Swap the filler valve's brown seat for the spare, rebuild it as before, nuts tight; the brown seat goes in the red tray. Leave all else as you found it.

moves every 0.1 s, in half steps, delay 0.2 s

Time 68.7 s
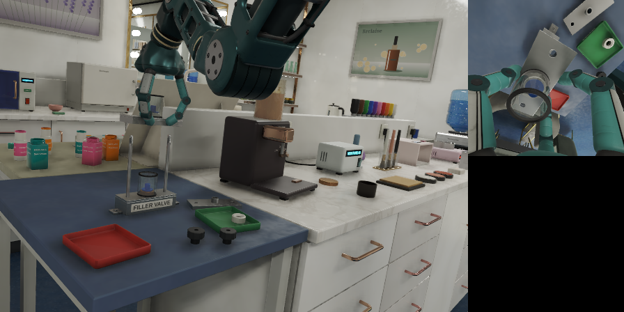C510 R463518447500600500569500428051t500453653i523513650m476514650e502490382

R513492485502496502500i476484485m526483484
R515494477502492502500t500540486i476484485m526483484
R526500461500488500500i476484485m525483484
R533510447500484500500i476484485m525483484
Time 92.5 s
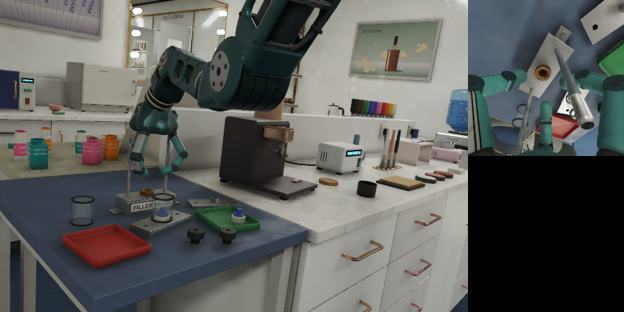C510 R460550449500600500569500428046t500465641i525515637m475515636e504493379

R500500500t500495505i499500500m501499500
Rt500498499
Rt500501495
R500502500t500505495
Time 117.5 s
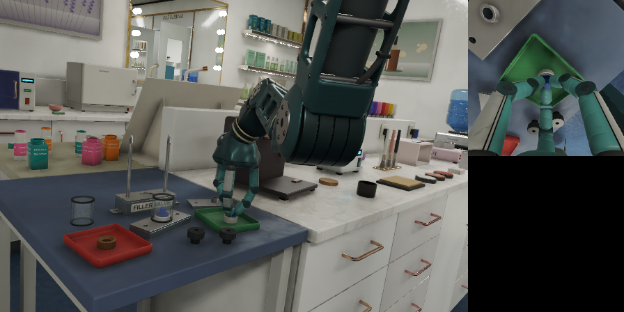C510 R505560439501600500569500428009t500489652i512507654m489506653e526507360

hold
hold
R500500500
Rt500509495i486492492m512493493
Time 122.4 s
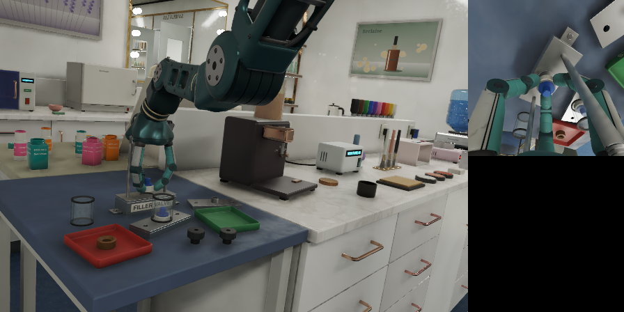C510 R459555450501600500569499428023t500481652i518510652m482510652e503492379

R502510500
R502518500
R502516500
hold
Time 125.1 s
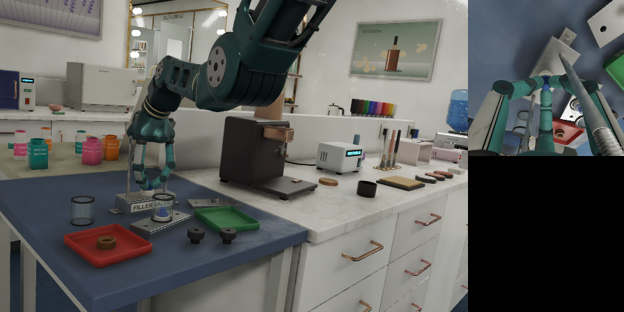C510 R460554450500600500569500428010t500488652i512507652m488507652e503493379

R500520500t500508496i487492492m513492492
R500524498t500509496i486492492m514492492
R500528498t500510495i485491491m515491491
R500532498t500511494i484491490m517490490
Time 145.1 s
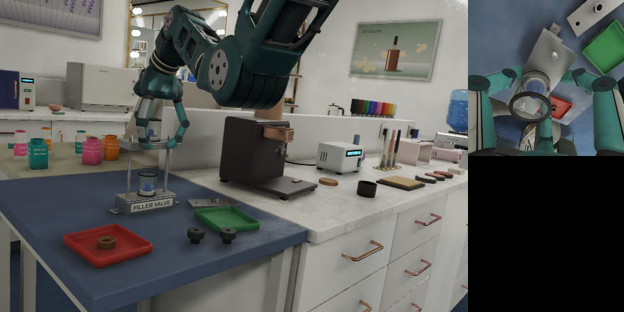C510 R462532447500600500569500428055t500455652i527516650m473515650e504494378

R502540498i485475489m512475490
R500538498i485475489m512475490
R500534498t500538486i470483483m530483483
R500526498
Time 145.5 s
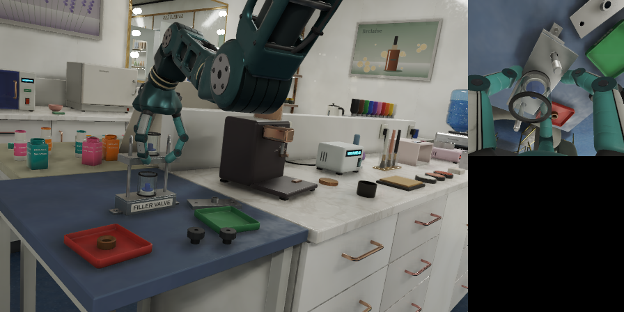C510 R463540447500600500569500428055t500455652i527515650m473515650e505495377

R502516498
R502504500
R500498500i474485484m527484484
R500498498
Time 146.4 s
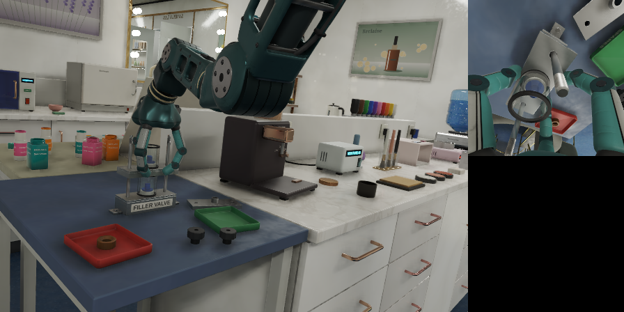C510 R463546447500600500569500427052t500454652i524514650m475514650e506496376

R500502500t500499500i501501500m499501500
Rt500499500i502501500m498501500
Rt500496500i507504501m493504501
R498502502t500489500i520512502m481511501
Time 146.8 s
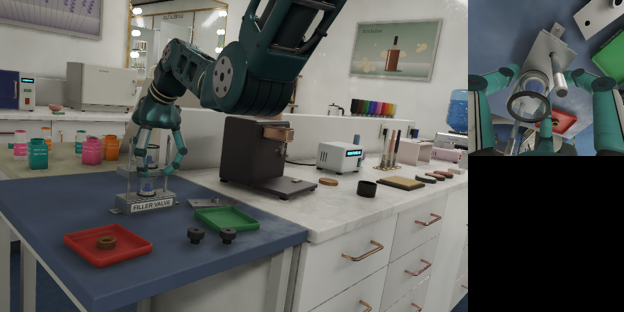C510 R463546447500600500569501427057t500451652i526515650m473515650e506496376

R496498506t500487500i525515502m478513502
R496484504t500492500i517510501m484509501
R498468502t500499500i507504500m493504500
R500450500t500504500m499501500
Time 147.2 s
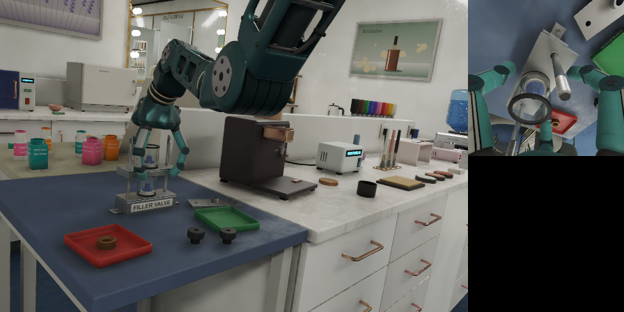C510 R462546447500600500569500428087t500441652i542524652m459524652e505495377

R500438500t500505500
R500432500t500504500
R500432500
R504454502
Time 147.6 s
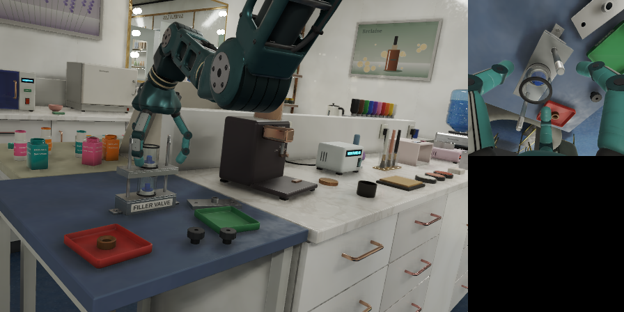C510 R462537448500600500569500428097t500441652i549528652m452528652e505494378

R510480506t500501500
R514496509500502498500
R519502513500504498500
R541510522500510500500
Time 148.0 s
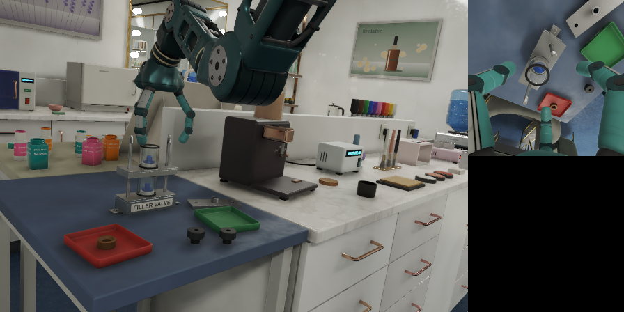C510 R463527448500600500569500427096t500444652i549528652m452528652e504492380

R562522535500514500500
R582542544500518500500
R590562548500520500500
R590576544500522500500
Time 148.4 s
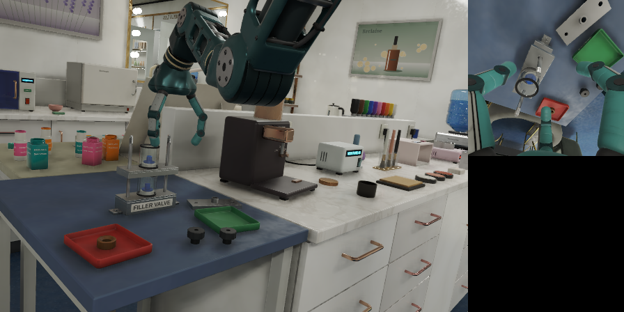C510 R473530454500600500563500422096t500444652i549528652m452528652e509492382

R582580540500520500500
R567568531502516500500
R549550522502512500500
R531534514502510500500
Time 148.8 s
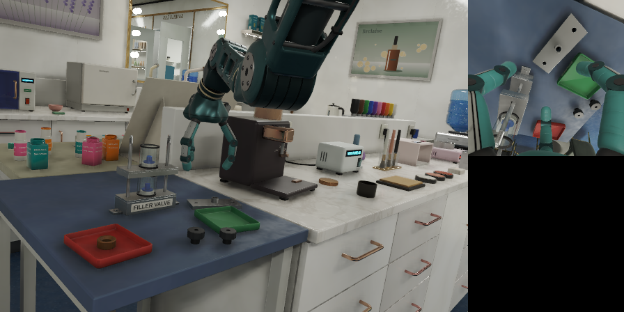C510 R489544462500600499552499415096t500444652i549528652m452528652e515493384

R520522509
R510512504
hold
hold
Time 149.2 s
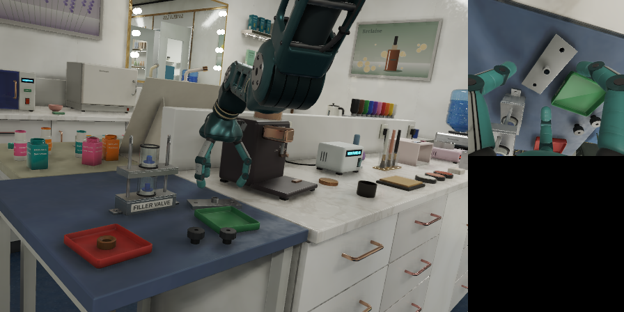C510 R497552466500600500546500411096t500444652i549528652m452528652e518492385

hold
hold
hold
R498500500
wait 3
R500506500t500505500i495497500m505497500
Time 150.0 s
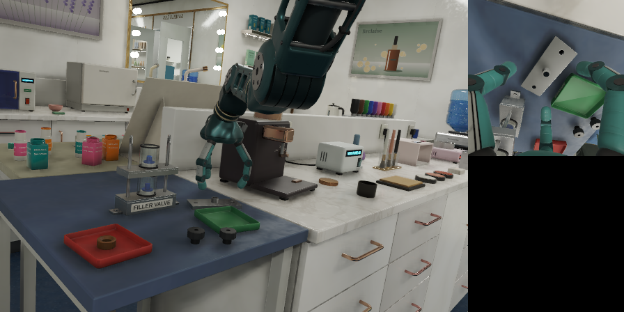C510 R497553466500600500546500411096t500444652i549528652m452528652e518492385

R500512500t500511500i490494500m510494500
R500516500t500512500i489494500m511494500
R500514500500502500500t500512500i490494500m510494500
R500514500t500512500i490494500m510494500
R498514500t500512500i490494500m510494500
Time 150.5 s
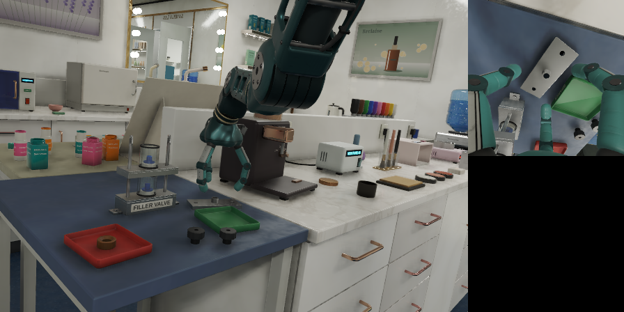C510 R497555466500600500546500411074t500455652i540523652m461523652e518492386

R498516498t500512500i490494500m510494500
R500514500t500512500i490494500m510494500
R500516500t500510500i490494500m510494500
R500514500t500505500i495497500m504497500
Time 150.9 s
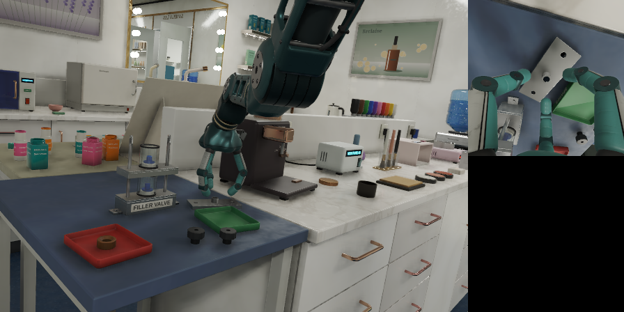C510 R497558466500600500545500411047t500469653i529517652m472516653e518491386

R500514498t500503500i496498500m505497500
R500510500t500503499i497498499m503498499
R500508500t500508497i491495496m510494496
R500508500t500501500i499499500m501499500
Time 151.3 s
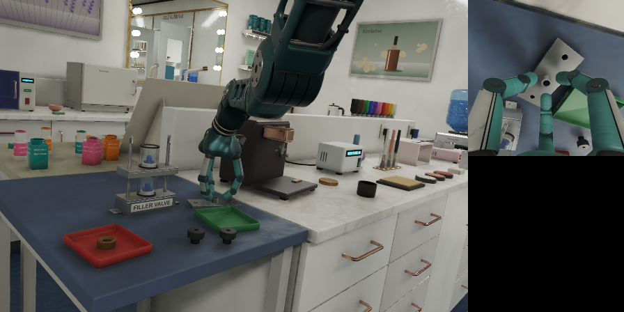C510 R497561466500600500545500411032t500477653i522513652m479512653e518491386

R500508500t500504499i494497498m506496498
R500506500t500496502i503501502m496502502
hold
hold
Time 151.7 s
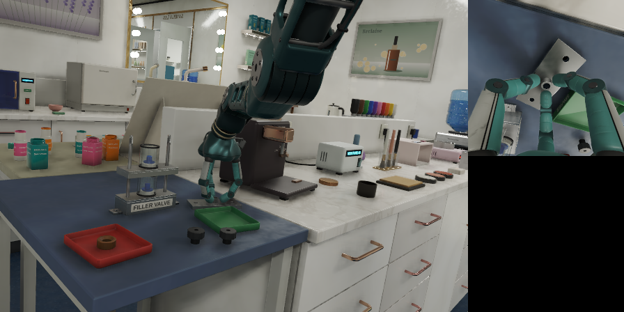C510 R497563466500600500545500411020t500481651i516509651m485509651e518490387

Rt500501501i499500501m501499501
Rt500504500i497498500m503498500
Rt500505500m504498500
Rt500505500i496498500m504498500
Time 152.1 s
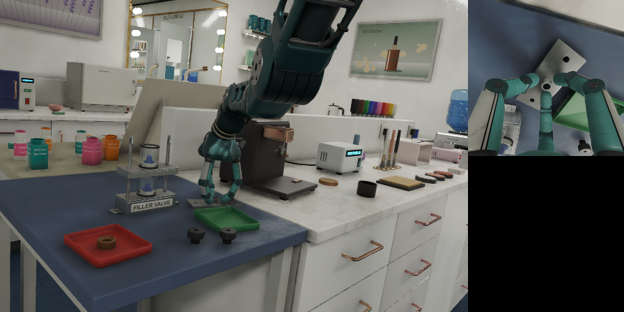C510 R497563466500600500545500411023t500481653i518510652m483510652e518490387

Rt500505500i496498500m504498500
Rt500505500m504498500
Rt500503500i499500500m501500500
Rt500508496i490494494m510494494
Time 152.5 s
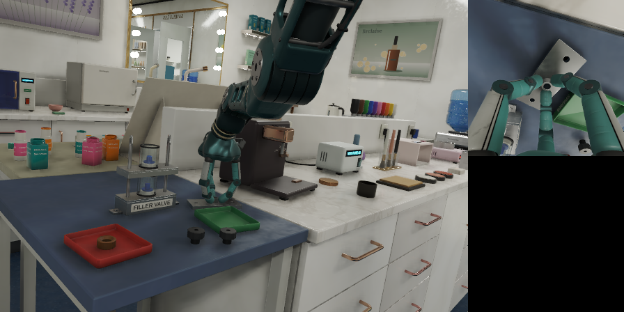C510 R497563466500600500545500411014t500486653i514508653m486508653e518491387

Rt500515491i480488487m520488487
Rt500521486i473484480m527484479
Rt500520488m526485481
R502496498t500518489
R500488498i474485482
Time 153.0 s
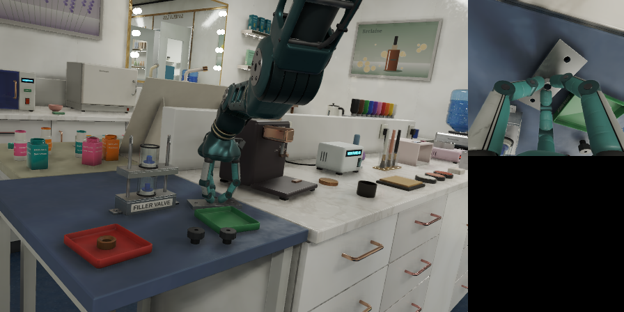C510 R497563466500600500545500411010t500489651i513508651m488507651e518491387

R500474502
R498456502
R500436500
R498416498
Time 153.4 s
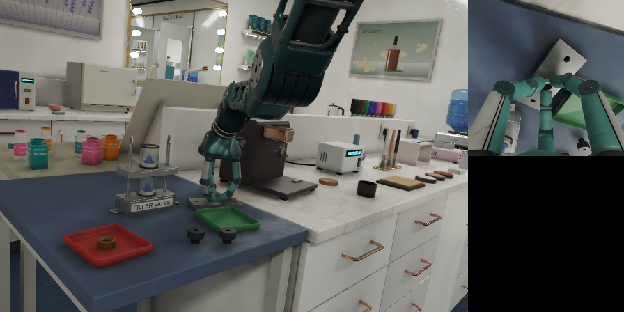C510 R497560466500600500545500411010t500489651i513508652m488507651e518492386

R496404498500498500500
R492402498
R488400495498496500500i473485481m526487482
R482398491498494500500
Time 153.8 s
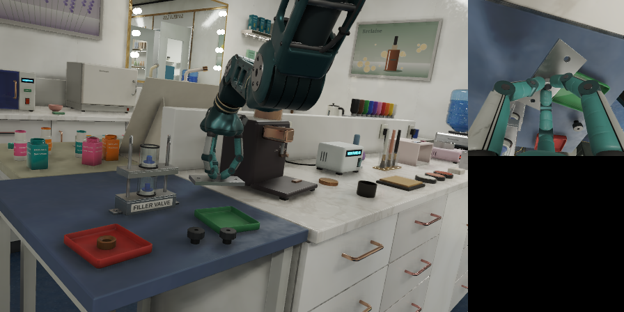C510 R496543465500600500546500411010t500489651i513508652m488507651e518492385

R471398483500490500500i473485481m526487482
R455408474500486500500i473485481m526487482
R432428463500478500500i473485481m526487482
R414452456498474500500i473485481m526487482
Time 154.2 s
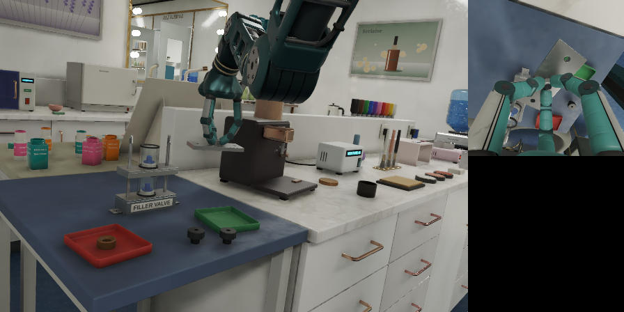C510 R492523463500600500551500414010t500489651i513508652m488507651e515489388

R400482455498470500500i473485481m526487482
R398502461500472500500i473485481m526487482
R411516468500476500500t500517490i473486481m526487482
R433516477500482500500i472486481m526488482
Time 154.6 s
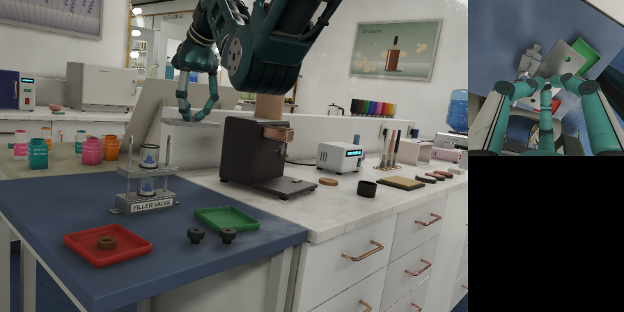C510 R476515456500600500564500423010t500489651i513508652m488507651e508488387

R457514486500488500500i472486481m526488482
R474512491500492502500i472486480m526488482
R488508495i472486480m526488482
Ri472486480m526488482
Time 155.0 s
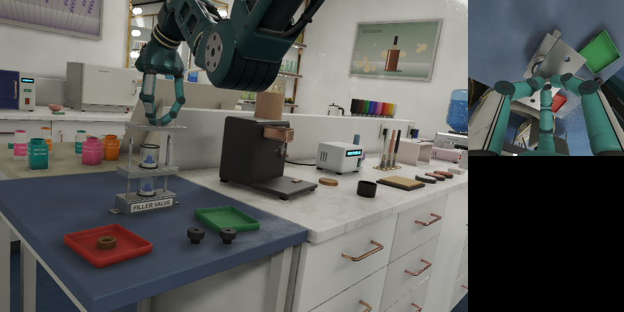C510 R460519450501600500575499433010t500489651i513508652m488507651e501488384

Ri472486480m526488482
Ri472486480m527488482
Ri472486480m527488482
Ri472486480m527488482
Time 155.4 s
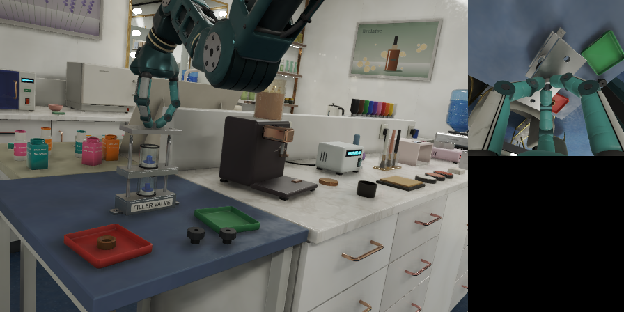C510 R459520450500600500575500434010t500489651i513508652m488507651e501488384

R502496498i472486480m527488482
R504496498i472486480m527489482
Ri472486480m527489482
Ri472486480m527489482
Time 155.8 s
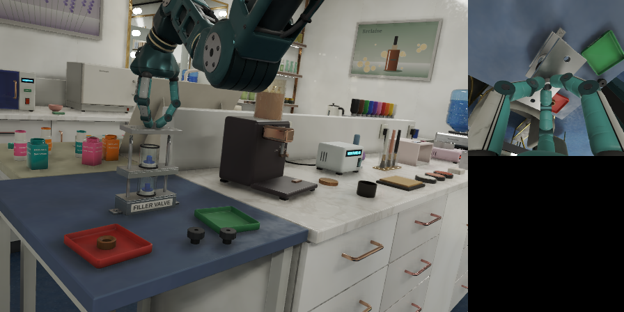C510 R460520450500600500575500434010t500489651i513508652m488507651e501488384

R500496500i472486480m527489482
Ri472486480m527489482
R498500500i472486480m527489482
R496508500500502500500i472486480m527489482
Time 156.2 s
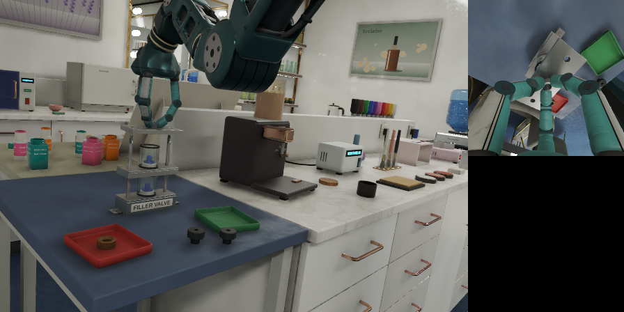C510 R460520450500600500575500434010t500489651i513508652m488507651e502488384

R496514500i472486480m527489482
R498516500i471486479m527489481
R500512500i471486479m527489481
Ri471486479m527490481
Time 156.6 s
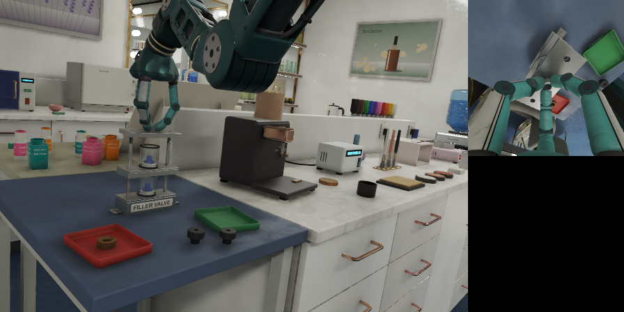C510 R459523450500600500575500433010t500489651i513508652m488507651e501488384

R502498498t501516490i471486479m527490481
Ri471486479m527490481
Ri471486480m527490482
R500502500i471486480m527490482
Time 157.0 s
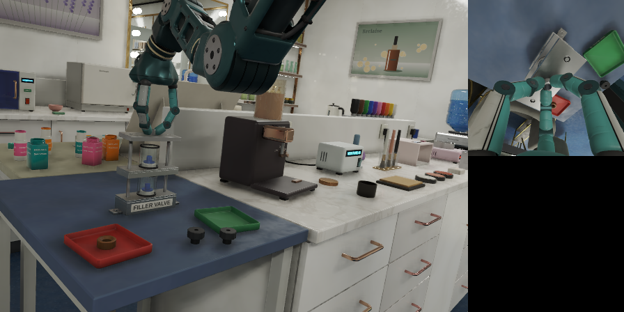C510 R459524450500600500575500433010t500489651i513508652m488507651e502489383

R498510500i471486479m527490482
R498516500t501516491i471486479m527490482
R500514500i471486479m527490482
R500510500i472487480m528490482
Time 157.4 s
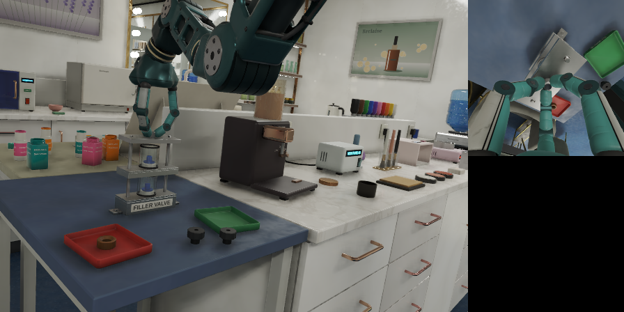C510 R459526450500600500575500433010t500489651i513508652m488507651e502489383

Ri472487481m528490482
Rt501516491i472487481m527490482
Rt501516491i472487481m527490482
Rt501516491i472487481m528490482
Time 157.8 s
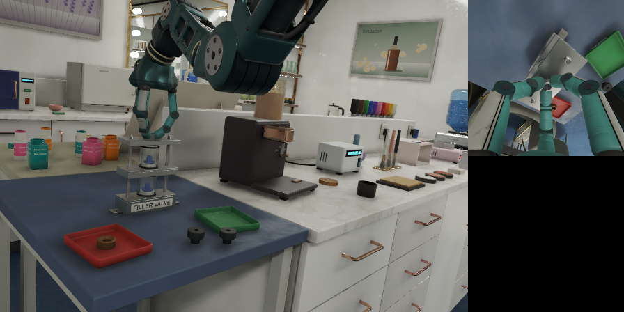C510 R459526450500600500575501433010t500489651i513508651m488507651e502489383

R500508498t501516491i472487481m528490482
R500504500t501516491i472487481m528490482
R500500500t501516491i472487481m528490482
R500500502t501516491i472487481m528490482
R502500504t501516491i472487481m528490482
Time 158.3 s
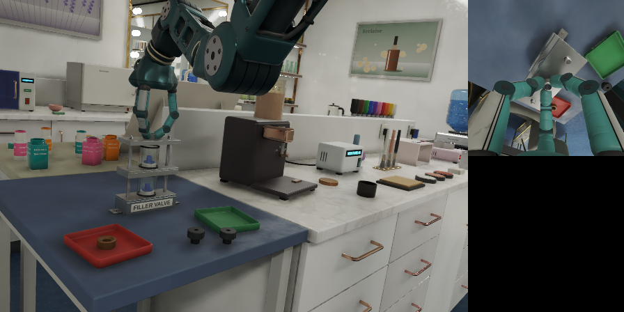C510 R459526450500600500575500433010t500489651i513508651m488507651e502489383

R504500502i472487481m528490482
R504500500i472487481m528490482
R504500498t501516491i472487480m528490481
Rt501516491i472487480m528490481
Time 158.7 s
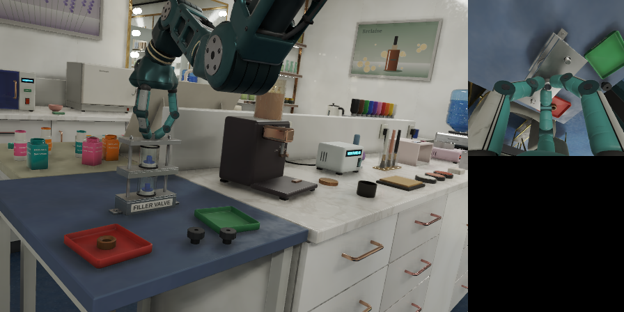C510 R459527450500600500575500433010t500489651i513508651m488507651e502489383

R498498500i471487479m528490481
R496496500t501515491i471487479m528490481
R494496500t501515491i471487480m528490481
R494496498t501515491i472487480m528490481
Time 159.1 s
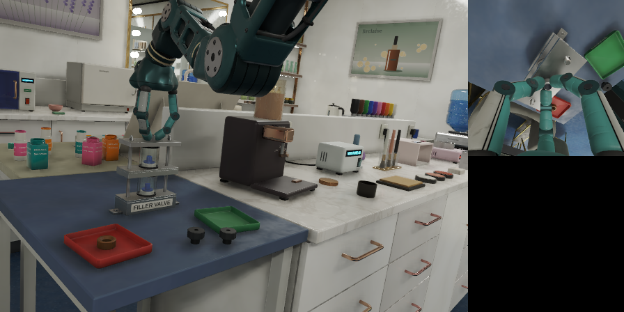C510 R459527450500600500575500433010t500489651i513508651m488507651e502489383

R496496496t501515491i472487480m528490481
R500496496t501515491i472487480m528491481
R502496496t501515491i472487480m528491481
Rt501515491i472487480m528491481
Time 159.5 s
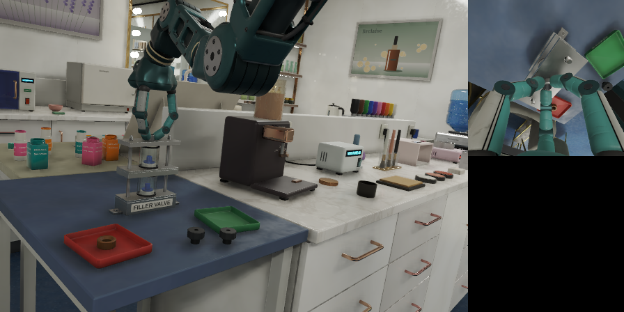C510 R459527450500600500575500433010t500489651i513508651m488507651e502489383

R502496500t501515491i472487480m528491481
R502500502t501515491i471487480m528491481
R500504502t501515491i471487480m528491481
R500504500t501515491i471487480m528491481
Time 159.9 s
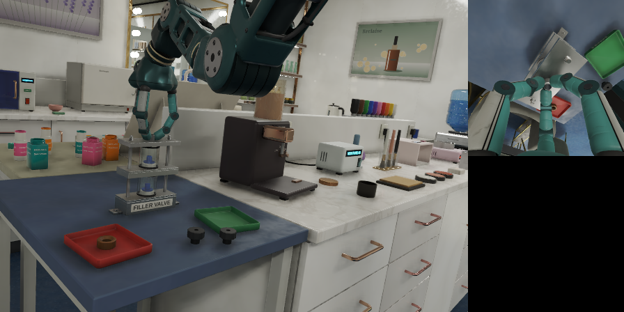C510 R459527450500600500575500433010t500489651i513508651m488507651e502489383

Rt501515491i471487480m528491481
Rt501515492i471487480m529491481
Rt501515492i471487480m529491481
Rt501515492i471487480m529491481
Rt501515491i471487480m529491481
Rt501515491i471488480m529491481
R500500500t501515491i471488480m529491481
Rt501515492i471488480m529491481
Rt501515492i471488480m529491481
Rt501515492i471488480m529491481
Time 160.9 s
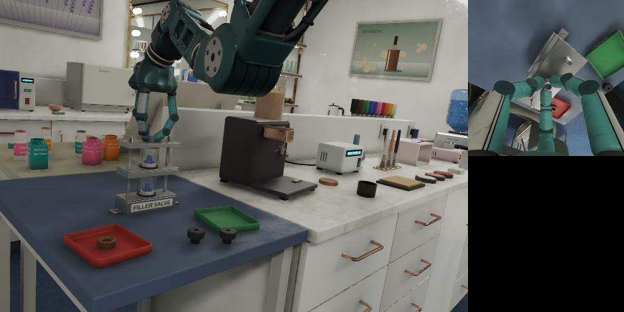C510 R459528450500600500575500433010t500489651i513508651m488507651e502489383

Rt501515492i471488480m529491481
R500502500t501511494i477490486m521491487
R500504500t500504498i492497496m508498496
Rt500499500i501500500m499500500
Rt500499500
Rt500498500i501501500m499501500
Rt500498500i502501500m498501500
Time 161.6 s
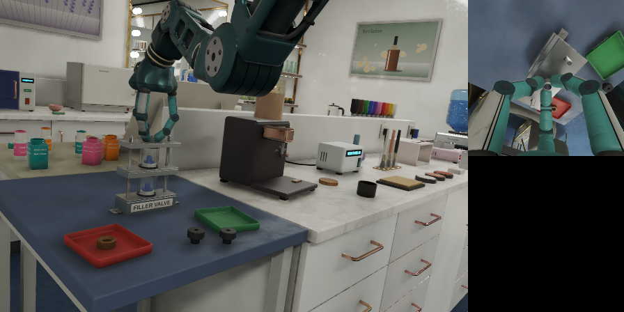C510 R459528450500600500575500433014t500487652i515509652m487508652e502489383

Rt500492500i505503500m495503500
Rt500484500i512507500m488507500
R500502498t500476500i519511500m481511500
R500488498t500474500i522513500m478513500
R502472498t500487500i520511500m481511500
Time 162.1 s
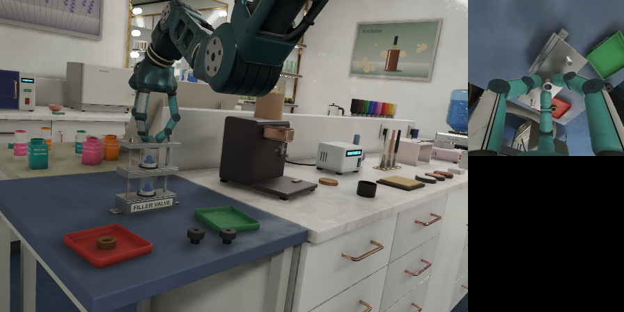C510 R459528450500600500575500433024t500481651i518511651m483510651e502489383

R512458491500498500500t500498501i506503501m494504501
R527460479500496500500t500505501i496498501m503498501
R542476468500494500500i492495501m506496501
R552494462500492500500
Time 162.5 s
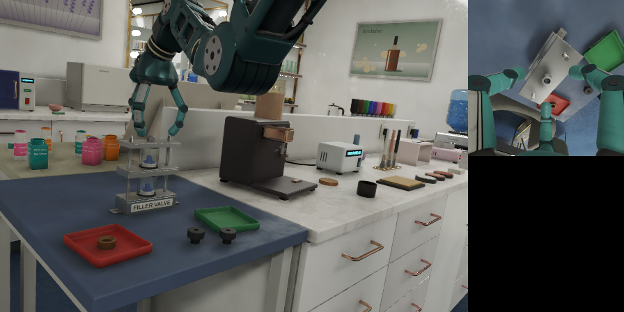C510 R461522449500600500575500434070t500460652i540523652m462522652e503490383

R560512455500490498500
R565522449498488498500
R573536443498488500500
R579546440498488500500
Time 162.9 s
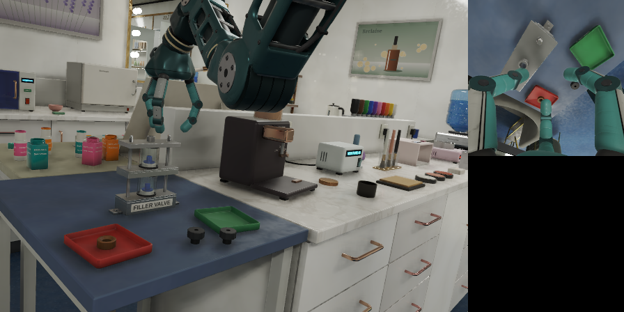C510 R472522440500600501579500439058t500463652i532519652m467519652e510497375

R579558438500488500500
R575564438500488500500
R571572441498488498500
R565576445498490498500
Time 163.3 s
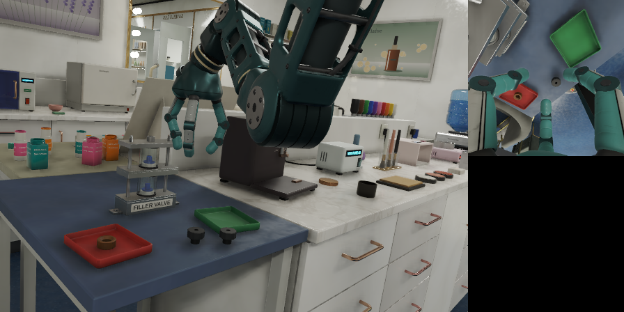C510 R486530430500600501584501445058t500463652i532519652m468519652e519505365

R556572453500492500500
R548562460500494500500
R535550472500496500500
R523536481500496500500
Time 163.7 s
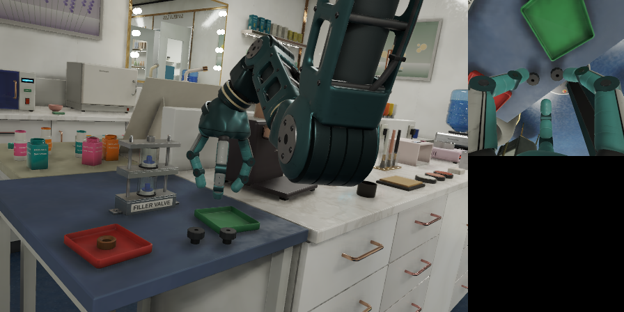C510 R501547417500600500588500452058t500463652i532519652m468519652e527511345

R510520492
hold
hold
hold
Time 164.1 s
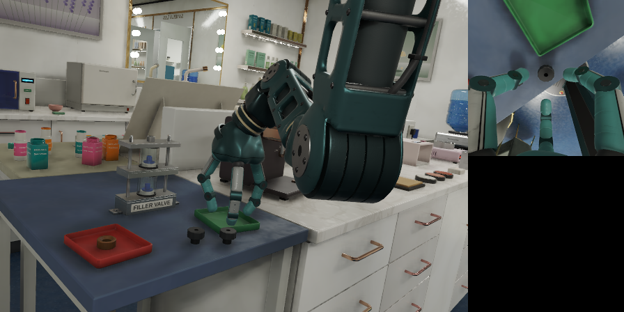C510 R505553414500600500589501454058t500463652i532519652m468519652e528512342

hold
hold
R500514500t500505500i496498500m504498500
R500530500500498500500
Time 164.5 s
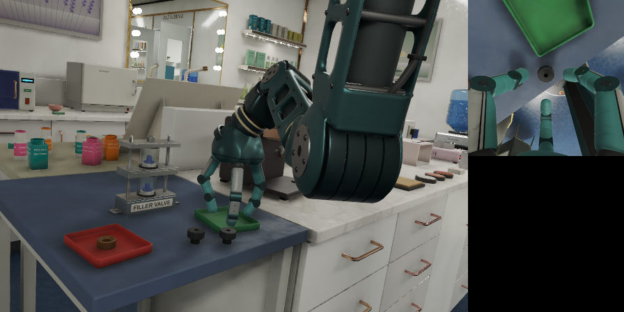C510 R505553414500600500589500454058t500463652i532519652m468519652e528512342

R500540498t500505500i496498500m504498500
R500538500500496500500t500505500i496498500m504498500
R500530500t500505500i496498500m504498500
R500520500t500505500i496498500m504498500
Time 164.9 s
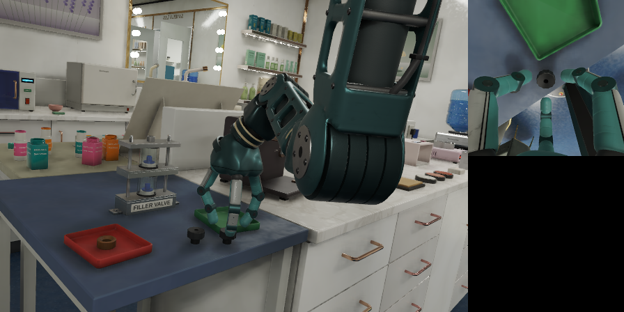C510 R505560414500600500590500455047t500469652i528516652m472516652e528512341

R500510500t500505500i496498500m504498500
R500504500t500505500i496498500m504498500
Rt500505500i496498500m504498500
Rt500505500i496498500m504498500
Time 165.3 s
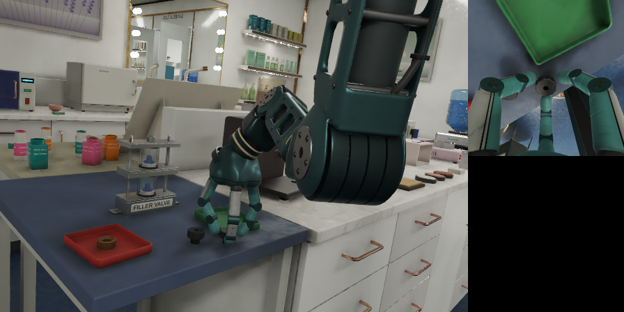C510 R505563414500600500590500456037t500475652i524514652m476514652e528512340

Rt500505500i496498500m504498500
Rt500505500i496498500m504498500
Rt500501499i499499499m501499499
Rt500510495i487492493m513492493
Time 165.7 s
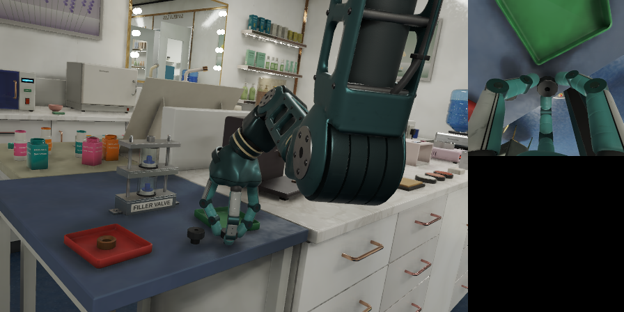C510 R505563414500600500590500456028t500481653i520512653m479512653e528512340

R500494500t500519489i475486484m525486484
R500486500t500525485i468482478m532482478
R500474500m531482479
R498466500i470483480
R496470504t500524487m530483480
